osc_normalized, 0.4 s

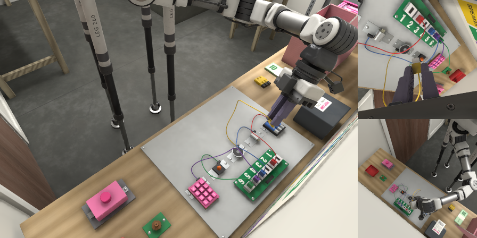R 772 135 156, 12 -49 -86, 91 -30 30, 14. Base. Camera 982 -265 632, -53 30 -79, 47 88 2

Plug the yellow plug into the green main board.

[0.181, 0.135, -0.171, -0.309, 0.193, 0.262, 1.00, 0.000, 0.000, 0.000]
